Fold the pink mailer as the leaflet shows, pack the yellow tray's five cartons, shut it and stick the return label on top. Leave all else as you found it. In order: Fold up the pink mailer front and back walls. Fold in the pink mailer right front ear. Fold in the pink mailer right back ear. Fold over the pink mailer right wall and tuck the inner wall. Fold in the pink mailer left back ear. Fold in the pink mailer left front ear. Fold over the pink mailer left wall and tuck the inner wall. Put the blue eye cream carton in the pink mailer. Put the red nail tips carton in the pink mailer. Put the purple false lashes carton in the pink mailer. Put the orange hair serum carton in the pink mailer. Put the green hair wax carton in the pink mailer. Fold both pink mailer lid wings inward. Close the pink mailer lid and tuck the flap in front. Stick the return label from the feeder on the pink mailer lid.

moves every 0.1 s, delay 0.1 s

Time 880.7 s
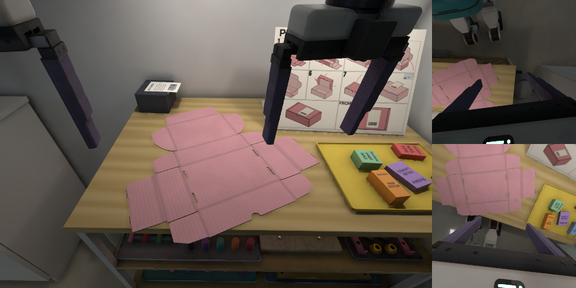C540 R536553320500600500598500518128e603498287 L439548305500600500402500482128e389492250 E490540

hold
R500497500 L500497500
R500490500e500491500 L500490500e500491500
R500482500e500482500 L500482500e500482500
R500479500e500478500 L500479500e500478500
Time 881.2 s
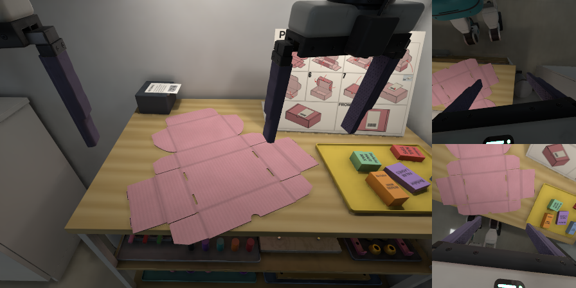C540 R536552320500600500598500518128e603498287 L439547305500600500402500482128e389492250 E490540

R500481500e500480500 L500481500e500480500
R500487500e500485500 L500487500e499485500
L500495500
hold
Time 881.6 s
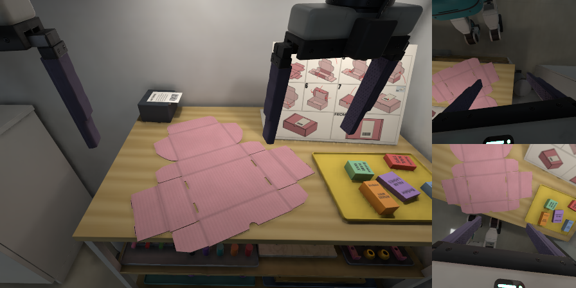C540 R536553320500600500598500518128e603498287 L439548305500600500402500482128e389493251 E490540

hold
hold
hold
B500500502
B500500512
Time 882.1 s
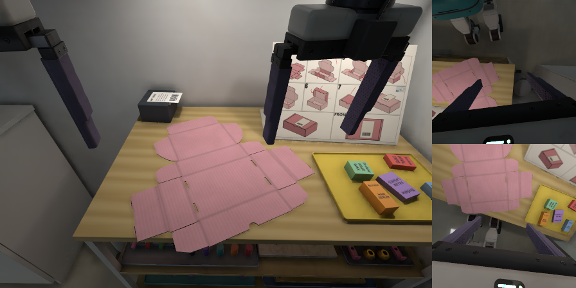C540 R536553320500600500598500518128e603498287 L439548305500600500402500482128e389492251 E490540

B500500528
R498500500 B500500545
L498500499 B500500557
B500500564
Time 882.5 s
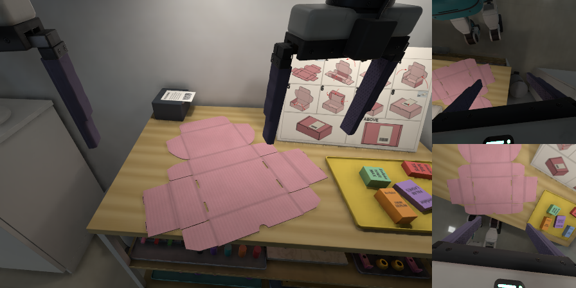C540 R536553320500600500598500518128e601498289 L439548305500600500402500482128e388493248 E490540

B500500564
B500500560
B500500550
B500500536
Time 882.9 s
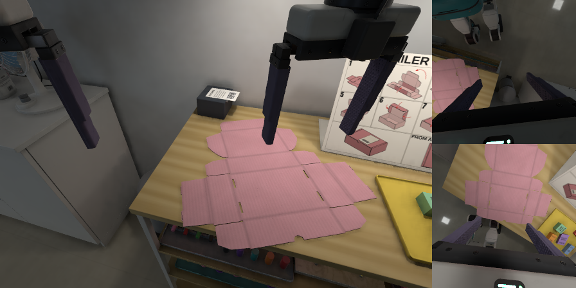C540 R536553320500600500598500518128e602498287 L438548305500600500402500482128e388493250 E490540

B500500518
R501500500 L501500501 B495500504
R502500500 L502500501 B486500499
B478500499
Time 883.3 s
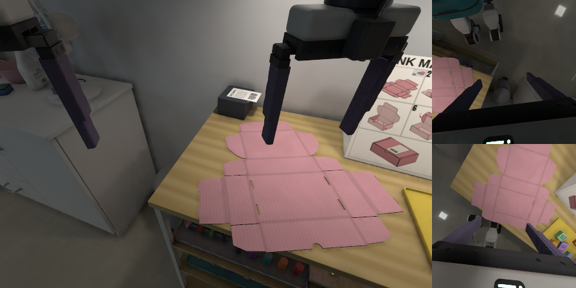C540 R536553320500600500598500518128e602498287 L438548305500600500402500482128e389493250 E490540

B480500500
B490500499
R499501502 B499500491
B502500477
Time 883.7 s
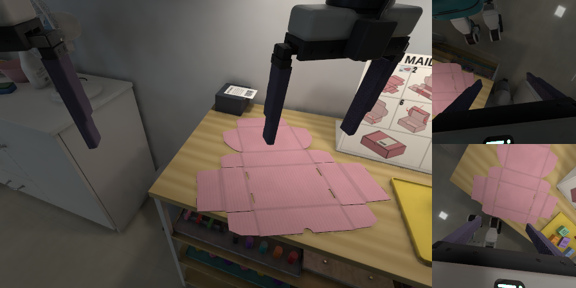C540 R536553320500600500598500518128e603498288 L439547305500600501402500482128e389493251 E490540

R501500500 B501500462
B500500450
B500500440
R501500500 L501500501 B500500433
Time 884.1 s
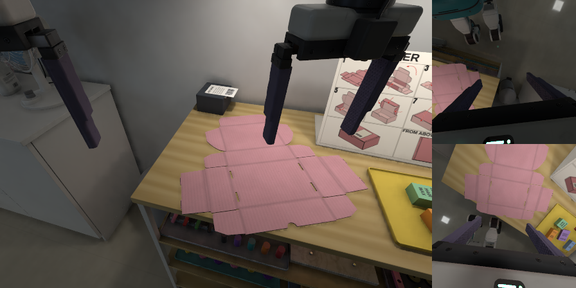C540 R536553320500600500598500518128e605498284 L439548305500600500402500482128e390492254 E490540

B500500429
B500500428
B500500431
B500500437
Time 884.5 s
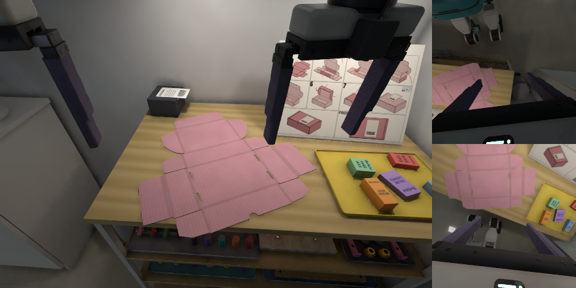C540 R537553320500600500598500518128e603498287 L439548306500600500402500482128e389492251 E490540

B500500445
B500500456
R499500500 L499500500 B500500469
B500500484
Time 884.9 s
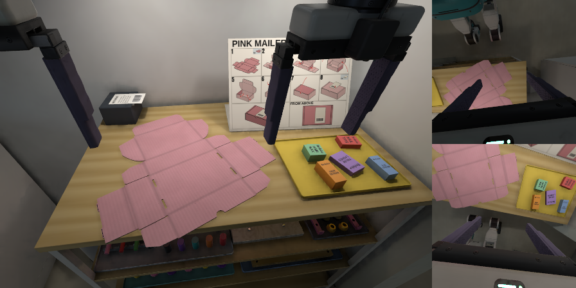C540 R537553320500600500598500518128e604498286 L439547306500600500402500482128e389492252 E490540

R498500500 L498500499
hold
hold
hold
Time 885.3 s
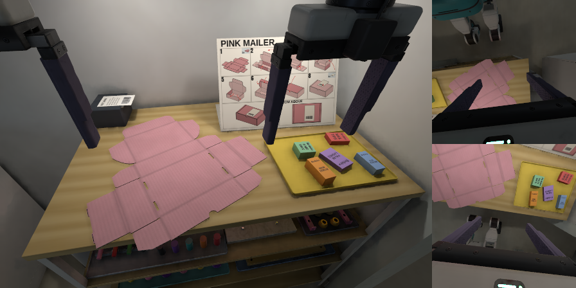C540 R536553320500600500598500518128e603498287 L439548305500600500402500482128e389493250 E490540

hold
E502506
E505520
E508532
E508531
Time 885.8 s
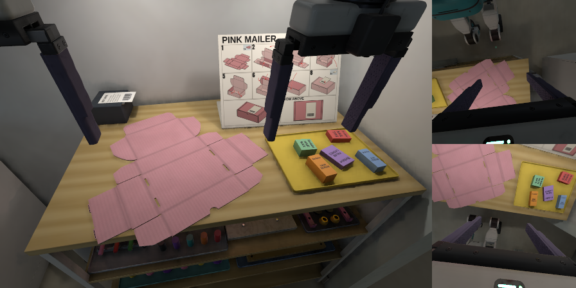C543 R537552320500600500599500516128e603497286 L439547306500600500401500483128e389492252 E491543

hold
hold
hold
hold
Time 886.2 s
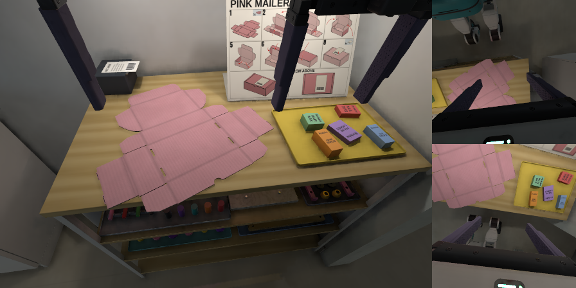C548 R539550320500600500599500514128e604496285 L441545309500600500401500485128e389490256 E492548

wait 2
R499502503500500500460 L499502501500499500460
R494510518502502502460 L497511507501492500460
R488519535503504503460 L494520513502485500460
R485523543504505503460 L493525516502482500500
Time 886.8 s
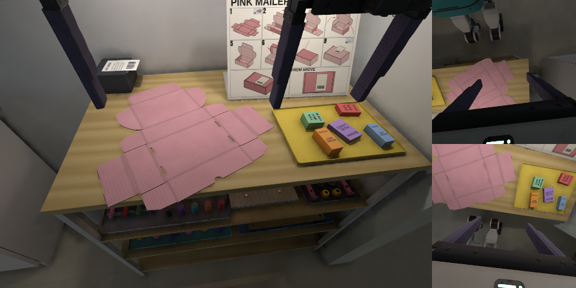C548 R538552323499600501599501513121e604496286 L440547310500600501402500480127e389491256 E492548

R485523544504505503460e485506516 L492525517503482500460
R486522543505505504460e485506515 L493524516503482500460
R485522543505505504460e485509516 L493524516503482500460
R485523544505505504460e484511517 L493524516503482500460
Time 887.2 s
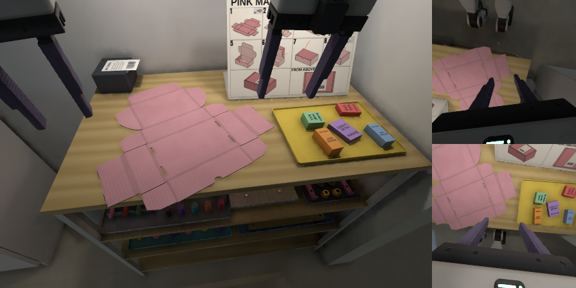C548 R532562342494600507600505506081e597500294 L437558317499600504411501454047e388494258 E492548

R485523544505505504460e482512517 L492525516503482500472
R486523544505506504460e481513516 L492525516503482500500
R486523544505506504500 L493524516504482500500
R486523543505505504500 L493524516504482500500e503503507
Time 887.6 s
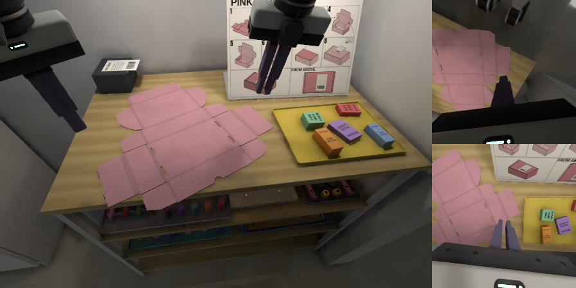C548 R525572361490599513599511498000e588505302 L434569324497600507427503432000e388496261 E492548

R485522543505505504500 L492524516503482500500
R486522544505505504500 L492524516503482500500e500512511
R486523544505505503500 L492525516503482500500e498516511
R487525539505505503500 L492527515503482500500
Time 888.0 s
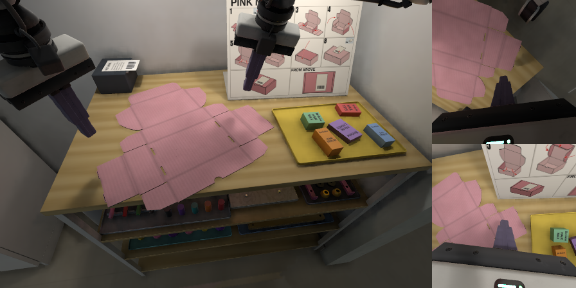C548 R519582379485597520598516491000e577513309 L430580331494599511449506414000e389499265 E492548

R489527532505504503500 L493530515503483500500e501516512
R494530520 L495537510502488500500e498522512
R497531509502501501500 L497539506501493500500
R499519502 L499524502
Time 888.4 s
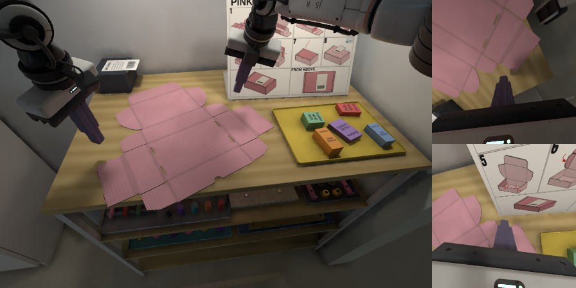C548 R514596393483595525597520487000e567525313 L427596337492599512472509404000e390509272 E492548

R501506500 L500507500501500500500
hold
hold
R500505500 L500505501
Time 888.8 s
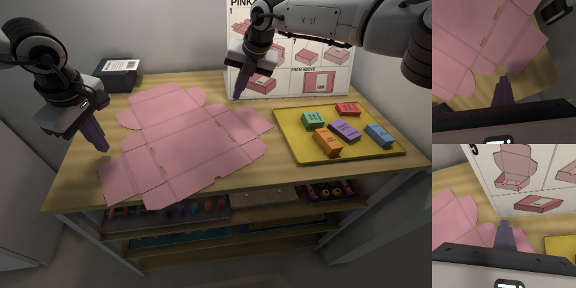C548 R514599393483595526597521487000e567525314 L427600338491599513473510404000e389510272 E492548

R501510500 L500510501
R501512499 L501513501
R501512500500501500500 L501512501
R501512500 L500511500
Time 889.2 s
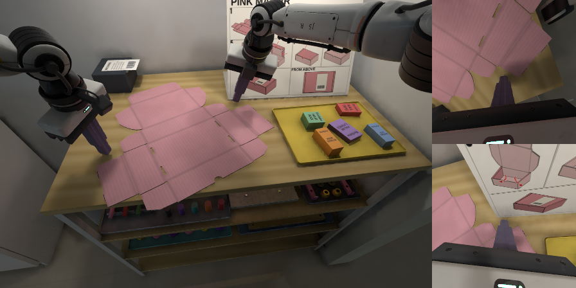C548 R515603393483595526597521487000e568527314 L427604338491599513473510404000e390511273 E492548

R501511499 L500511500500501500500e498510503
R501506499 L501507500
hold
hold
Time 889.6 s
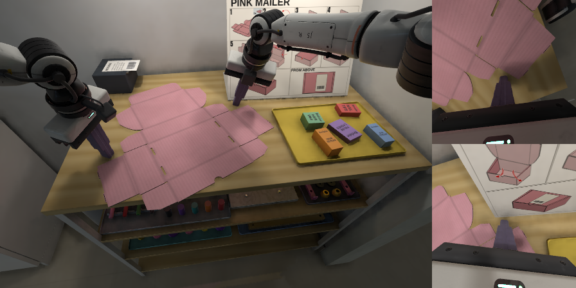C548 R515606394483595527597521486000e568529314 L427607338491599513472511405000e389514275 E492548

R502503495 L502503497
R504501491499501499500 L503501494
R507501486498503499500 L503501494500503500500
R509501483498504499500 L500501496500505500500
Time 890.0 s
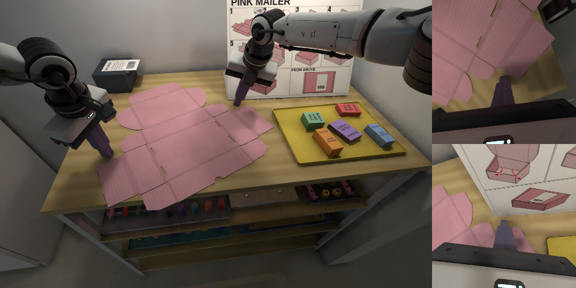C548 R516606392484595527597521485000e570527313 L428606337491599514472511405000e389514274 E492548

R511501479497506499500 L498501499499507499500
R512501474496509499500 L497501501499508500500
R512501472496510498500e514484493 L497501503500509500500
R512501472496509498500 L497501504500510500500
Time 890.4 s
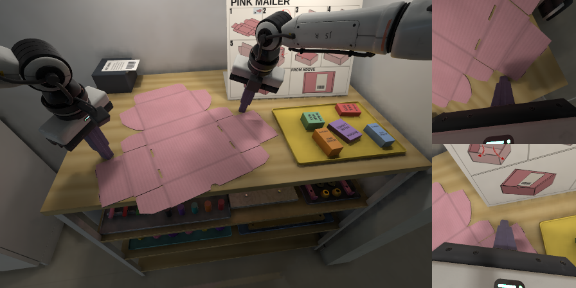C548 R520606383487596525595519475000e577523311 L428606337493599514463510408000e387514273 E492548

R511501472496509498500 L498501504500509500500
R511502472496509499500 L498501504500509501500
R510502472495509499500 L499501505500509501500
R510502471495509499500 L500501506501509500500
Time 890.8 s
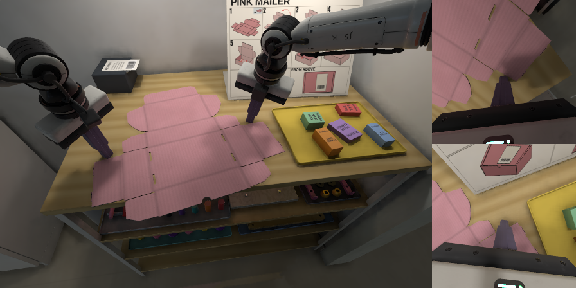C548 R525606371493597523591516461000e583517308 L427606338495599514450510414000e386515272 E492548

R509502471496509499500 L501501506501510500500
R508502472496509499500 L501501505501509500500
R506502478497507499500e505492495 L501501505500507500500
R504501484497505500500 L501501504500505500500
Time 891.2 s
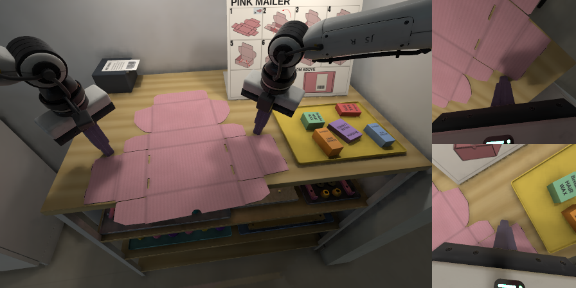C548 R529606358497598518585512448000e588514305 L427606340497599515439510422000e386517273 E492548

R502501491
L501501502501501500500
hold
hold
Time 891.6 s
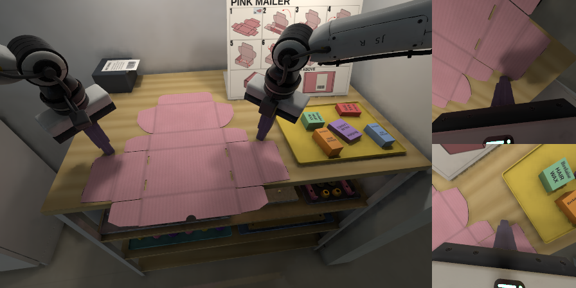C548 R530606354497599516582511444000e590512304 L427606340498599515435510425000e386517273 E492548

R499501501e501506502
Re507517503
Re511526503
Re512530502
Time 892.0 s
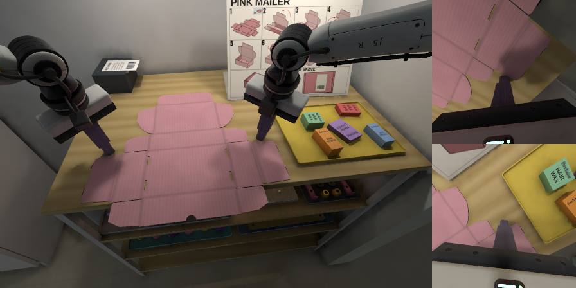C548 R530607354498599515582510444000e592519305 L427607341498599515435510425000e386517273 E492548

Re509530502
Re508530501
Re505529501
Re503530501
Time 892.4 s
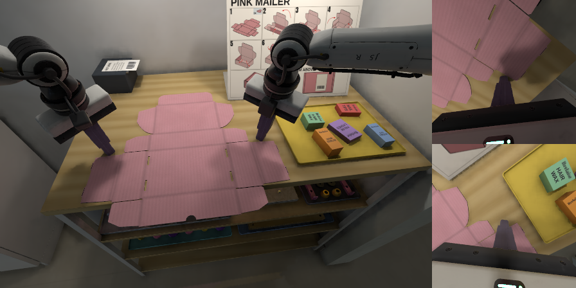C548 R530607354498599515582510444000e595528306 L427606341498599515435510425000e386517273 E492548

Re502530500 Le500500500
Re501528499
Re498531499
Re496530499
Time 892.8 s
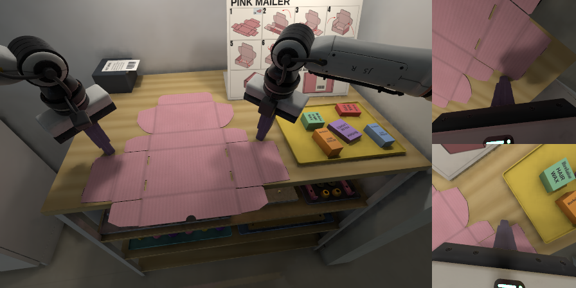C548 R530606354498599515582511444000e596541306 L427606341498599515435510425000e386517273 E492548

Re495529498
Re493529498
Re491530497
Re489529497
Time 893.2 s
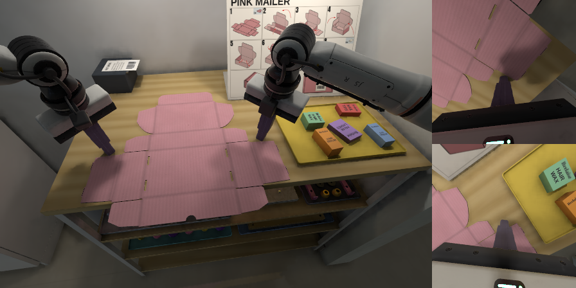C548 R530606354498599515582511444000e594554305 L427606341498599515435510425000e386517273 E492548

Re487527497
Re485527496
R499500501501500500540e483527495 L500500500500500500540
R499492501502500502500 L501489500499498499500
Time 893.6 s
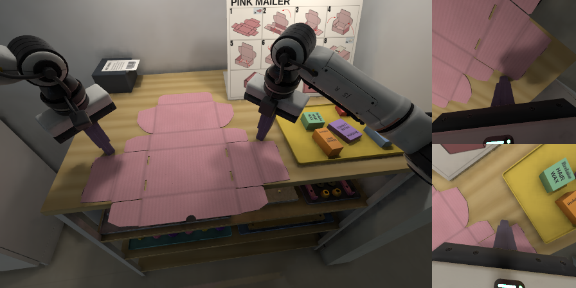C548 R530607354497599515582511444000e589566303 L427606341498599515435510425000e386517273 E492548

R498478502505500506500e511493499 L501471499497496497500
R498473502508500511500e525485495 L502465494495492495500
R496481501509500514500e531494486 L502475488492489494500
R496489500510500515500e529505480 L503484486490488493500
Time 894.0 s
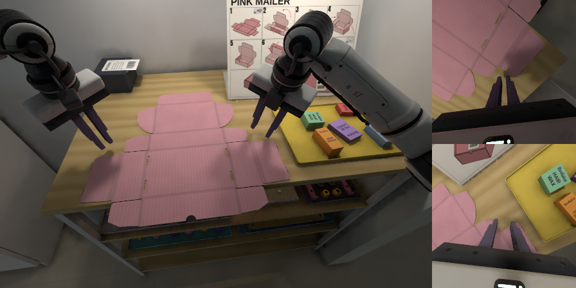C548 R530599355489597522581522445040e592567301 L428597340501599511440509420022e386514271 E492548

R496492499510500516500 L503488486489487492500
R497492499510500516500 L504489485490486492500
R497493499510500516500 L504490485490487492500
R497493498511500516500 L504490486489487492500
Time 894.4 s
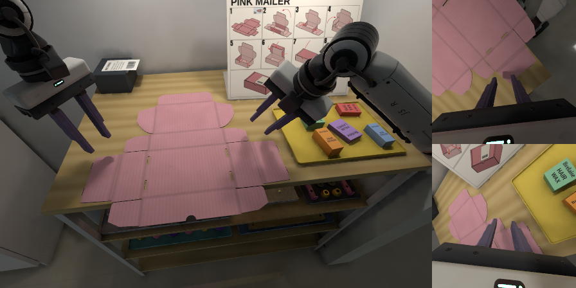C548 R528594354464585538571551451040e608571288 L430590332513599496460501408040e385514270 E492548

R497493497511500516500 L504490486489487492500
R498493495510500515500 L505489486490487492500e497498496
R499493492510499515500 L504489487490487492500e496499495
R500494488511500516500 L504489488490487492500
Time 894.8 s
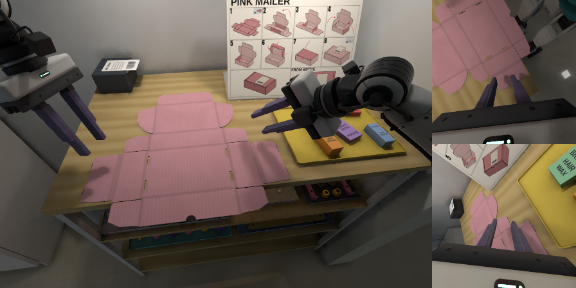C548 R527592353448570549558571460040e616573276 L431586327526596485476492403040e384514268 E492548

R500495484511500516500 L504489489489488492500
R501497481510500514500 L504490492491489492500
R502499479508500511500e522475465 L503492496493491493500
R502500476506500510500 L502494497494493494500
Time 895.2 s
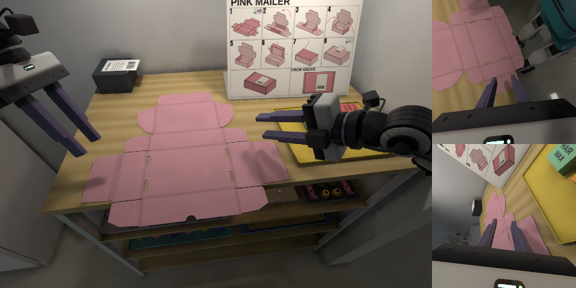C548 R527589346435548559540588473040e626570257 L433581322541589478493479402040e381516266 E492548

R502501475505499509500 L503494497494494494500
R502502474505499509500 L503494499494494494500
R502503473505500508500 L502494500495494495500
R503503473505500508500 L502495500495494495500
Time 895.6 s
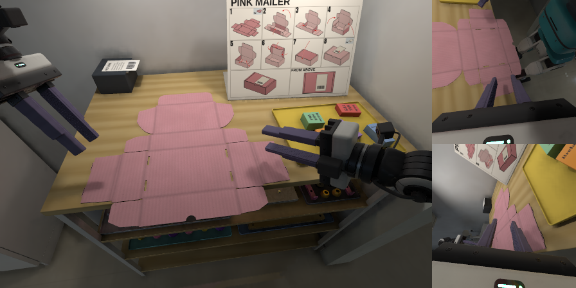C548 R528590335428533562527594482040e633561244 L434578321551582475501470405040e380518266 E492548

R504503472506500508500 L502494500495494494500
R505504466507500510500 L502493501494493493500
R506504460507500512500 L503492502493492492500
R505509462507500511500e501488478 L504491505492491490500
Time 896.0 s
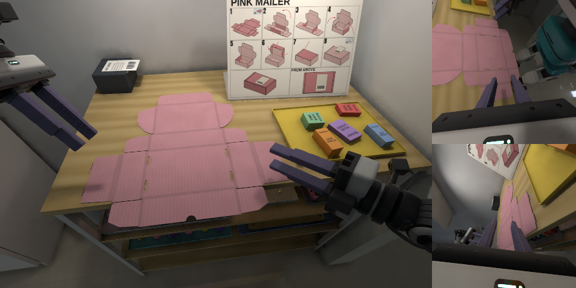C548 R530591322425517564514599491040e633560229 L435575322561575474507462408040e379520266 E492548

R504516469506500509500e499497490 L504490508491490489500
R503529480504500506500e498509501 L503490511491490488500
R501542490e496519512 L503489512491490487500
R500534497e497516513 L503490514491490487500
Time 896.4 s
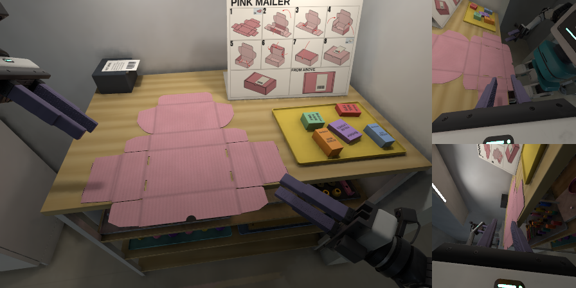C548 R532598309424501565501600500040e632559223 L437571325576560475513449415040e379524267 E492548

R500515499e499506508 L503490515492491486500
L503489516492491486500
L503489517492490487500
L503489516492490487500
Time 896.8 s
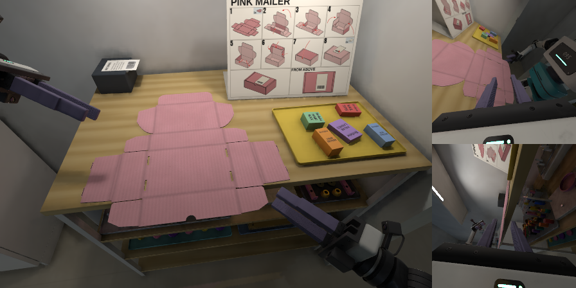C548 R532606308424500565500600500040e632563226 L438566331589540480512436424040e381530270 E492548

L502489516492490487500
L501493512494493490500
L500497505
hold
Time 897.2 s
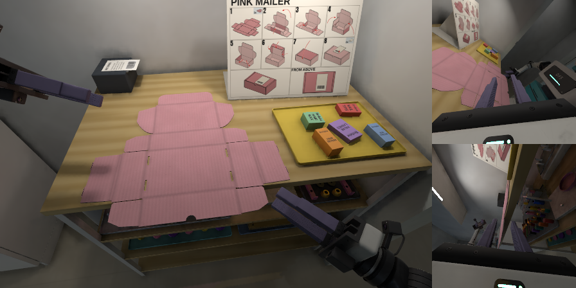C548 R532607308424500565500600500040e632563226 L439562338597521489509426434040e382535271 E492548

hold
R479500497500495501500
R458500495500490501500
R451500495501488500500e491526525
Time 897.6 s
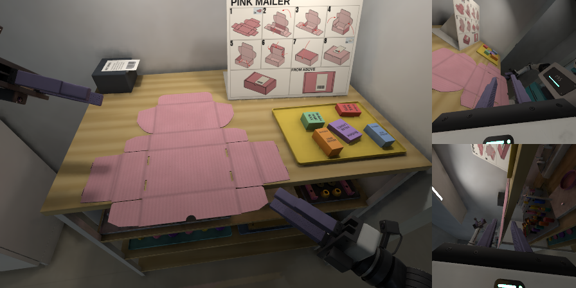C548 R526607307421500561499600500040e630569229 L439562338597521490509426434040e381535271 E492548

R451500493500488500500e492521533
R452500493500488500500e490520535
R455500494500489499500e488520533
R464500496500493499500e487519523
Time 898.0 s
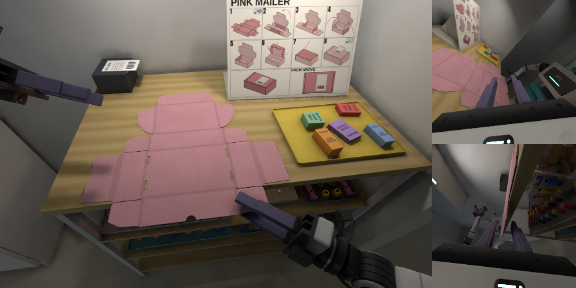C548 R505607304412499547499600501040e625579242 L439562338597521490509426434040e381536271 E492548

R474500498e487517510
R486500500e492510503
R495500500e497503502
R499500500500499500500e500500501
